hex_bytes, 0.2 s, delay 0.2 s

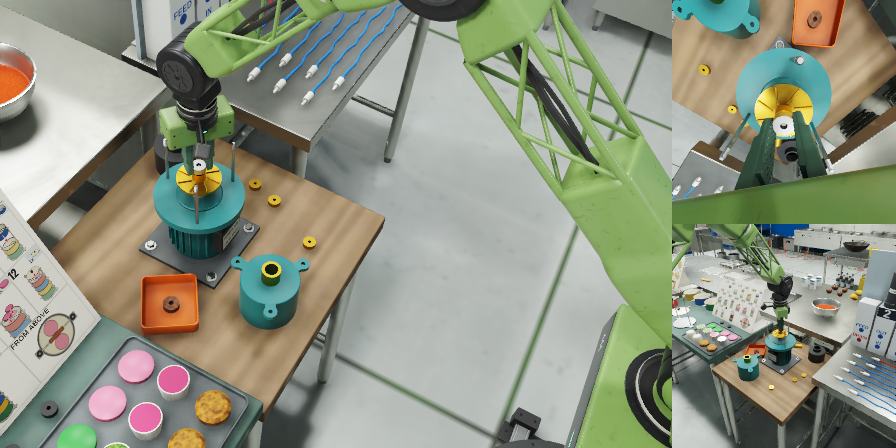R -118 982 871, 0 100 0, -89 0 -46, 23. Base. Camera 1190, 10 78 62, 99 -12 0

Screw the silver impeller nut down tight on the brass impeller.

8008008007FE7FDBE4FFF800800800
